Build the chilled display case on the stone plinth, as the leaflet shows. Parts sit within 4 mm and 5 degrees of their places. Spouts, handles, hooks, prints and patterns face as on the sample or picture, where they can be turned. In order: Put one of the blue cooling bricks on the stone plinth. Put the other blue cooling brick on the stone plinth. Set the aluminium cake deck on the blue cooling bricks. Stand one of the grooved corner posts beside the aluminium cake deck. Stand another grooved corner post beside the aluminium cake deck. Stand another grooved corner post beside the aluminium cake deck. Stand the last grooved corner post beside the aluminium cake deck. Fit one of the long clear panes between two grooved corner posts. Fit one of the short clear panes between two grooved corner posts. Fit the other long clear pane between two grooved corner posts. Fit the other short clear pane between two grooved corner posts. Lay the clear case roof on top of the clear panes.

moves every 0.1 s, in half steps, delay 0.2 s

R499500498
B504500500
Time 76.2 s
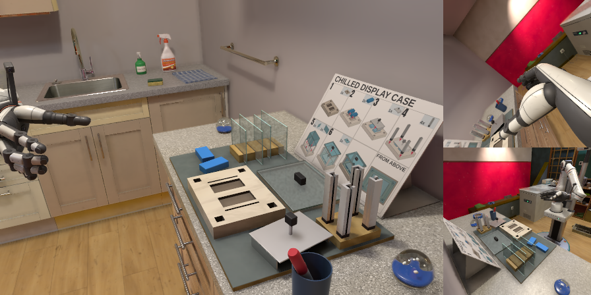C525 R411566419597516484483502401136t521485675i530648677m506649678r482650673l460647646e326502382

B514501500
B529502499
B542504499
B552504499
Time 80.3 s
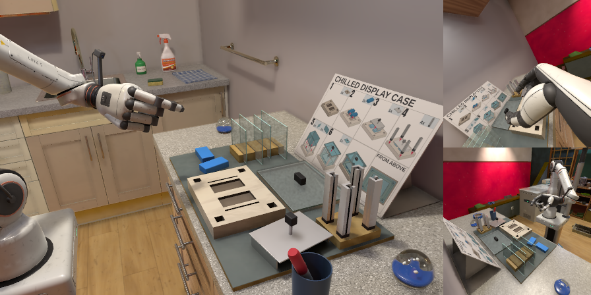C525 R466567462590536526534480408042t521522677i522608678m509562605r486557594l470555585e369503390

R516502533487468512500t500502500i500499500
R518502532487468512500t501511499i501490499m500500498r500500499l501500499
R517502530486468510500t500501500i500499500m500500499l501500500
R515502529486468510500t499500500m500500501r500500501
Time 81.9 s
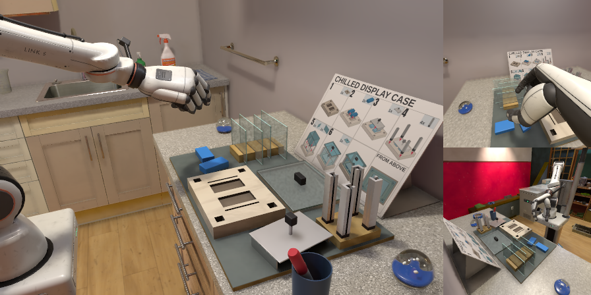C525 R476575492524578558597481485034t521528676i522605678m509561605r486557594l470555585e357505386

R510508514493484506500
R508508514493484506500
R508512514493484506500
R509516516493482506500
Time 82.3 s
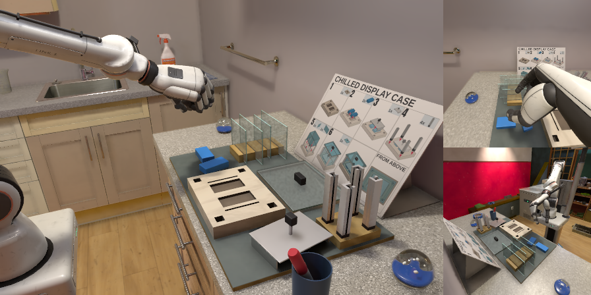C525 R478578495512582556599485500034t521528676i522605678m509561605r486557594l470555585e360503391

R509518516493482506500
R510524520492480507500
R511538524490476507500
R510554526490474507500
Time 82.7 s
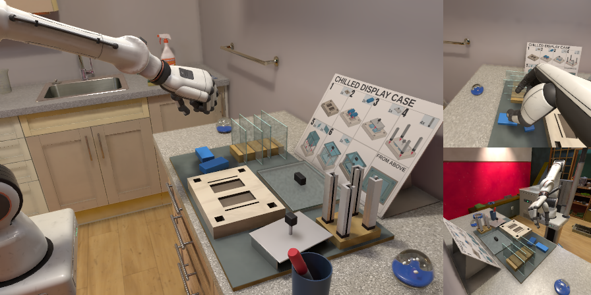C525 R479582499501585552599491513034t521528676i522605678m509561605r486557594l470555585e366502396

R509576524492476509500
R510592518493482506500
R505594509497490503500
R501582502
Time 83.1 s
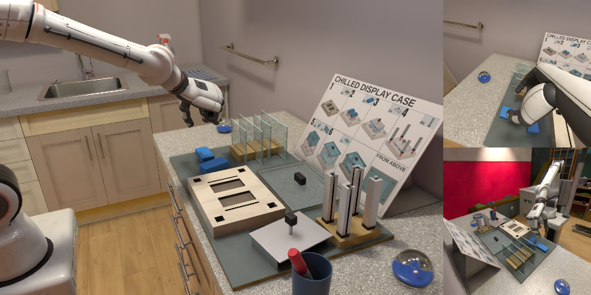C525 R481596504487589544595499531034t521528676i522605678m509561605r486557594l470555585e379503405

R497560497
R497534497
R497514497
hold
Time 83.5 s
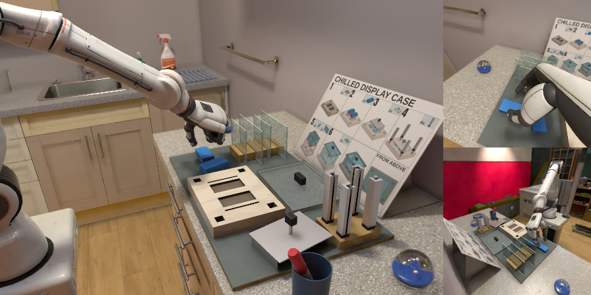C525 R481611505484589543594500534034t521528676i522605678m509561605r486557594l470555585e388504411

hold
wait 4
R497498497
hold
hold
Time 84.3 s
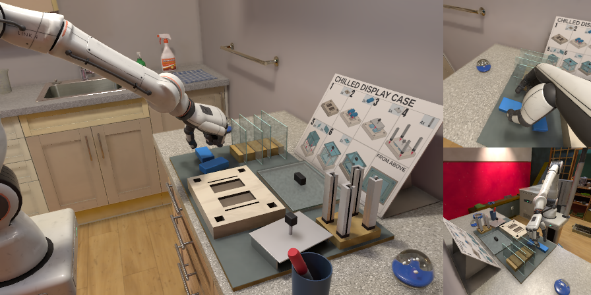C525 R481613505485589543594500534034t521528676i522605678m509561605r486557594l470555585e388504412

hold
R497506497
R495516497
R494528500498498501500
